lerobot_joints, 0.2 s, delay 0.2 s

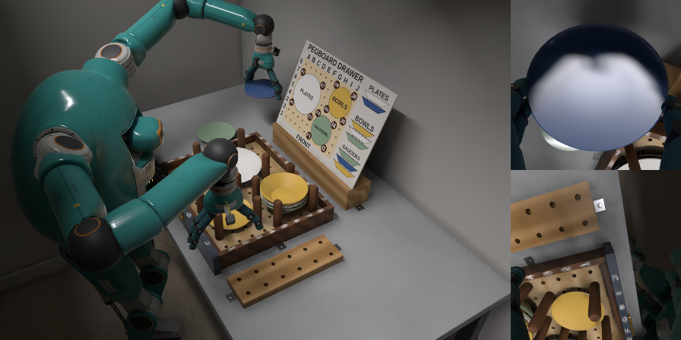R joints 74 82 -54 118 -81 94 35, 386 -289 164, -1 1 -100, -94 -33 1, 126, tips 0 -83 141, 12 82 142, -12 82 142. L joints 100 86 -97 88 -74 80 -24, 468 441 152, -1 2 -100, 73 -69 -2, 126, tips 0 76 145, 12 -73 146, -12 -73 146. Torso joints 482. Base. Camera 486 -1063 974, -3 78 -62, 100 2 -2
{"right_j1.pos": 74.3, "right_j2.pos": 82.1, "right_j3.pos": -53.5, "right_j4.pos": 118.2, "right_j5.pos": -80.7, "right_j6.pos": 93.8, "right_j7.pos": 35.2, "right_grip.pos": 100, "right_thumb_x.pos": 0.0, "right_thumb_y.pos": -83.1, "right_thumb_z.pos": 140.8, "right_index_x.pos": 11.5, "right_index_y.pos": 81.7, "right_index_z.pos": 142.3, "right_middle_x.pos": -11.5, "right_middle_y.pos": 81.9, "right_middle_z.pos": 142.2, "left_j1.pos": 100.2, "left_j2.pos": 86.3, "left_j3.pos": -96.8, "left_j4.pos": 88.2, "left_j5.pos": -73.8, "left_j6.pos": 80.4, "left_j7.pos": -24.1, "left_grip.pos": 100, "left_thumb_x.pos": 0.0, "left_thumb_y.pos": 76.4, "left_thumb_z.pos": 144.8, "left_index_x.pos": 11.5, "left_index_y.pos": -72.8, "left_index_z.pos": 145.9, "left_middle_x.pos": -11.5, "left_middle_y.pos": -72.9, "left_middle_z.pos": 145.8, "t1.pos": 482.0, "forward.pos": 0.0, "left.pos": 0.0, "turn_left.pos": 0.0}

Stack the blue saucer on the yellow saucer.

{"right_j1.pos": 74.3, "right_j2.pos": 82.1, "right_j3.pos": -53.6, "right_j4.pos": 118.2, "right_j5.pos": -80.7, "right_j6.pos": 93.8, "right_j7.pos": 35.2, "right_grip.pos": 100, "right_thumb_x.pos": 0.0, "right_thumb_y.pos": -83.1, "right_thumb_z.pos": 141.0, "right_index_x.pos": 11.5, "right_index_y.pos": 81.8, "right_index_z.pos": 142.2, "right_middle_x.pos": -11.5, "right_middle_y.pos": 82.7, "right_middle_z.pos": 141.8, "left_j1.pos": 101.2, "left_j2.pos": 89.6, "left_j3.pos": -95.7, "left_j4.pos": 101.2, "left_j5.pos": -75.0, "left_j6.pos": 79.9, "left_j7.pos": -14.2, "left_grip.pos": 93, "left_thumb_x.pos": 0.0, "left_thumb_y.pos": 67.9, "left_thumb_z.pos": 147.7, "left_index_x.pos": 11.5, "left_index_y.pos": -66.6, "left_index_z.pos": 148.0, "left_middle_x.pos": -11.5, "left_middle_y.pos": -66.7, "left_middle_z.pos": 147.9, "t1.pos": 482.1, "forward.pos": 0.2, "left.pos": -0.2, "turn_left.pos": 0.0}
